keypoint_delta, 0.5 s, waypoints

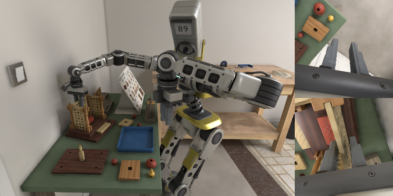R -409 475 1019, 0 100 0, -95 0 31, 22. L 65 327 578, 0 100 0, 45 0 -89, 22. Base. Camera 633, 0 39 92, 100 0 0

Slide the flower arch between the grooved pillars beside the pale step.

R536424494501500500501500500
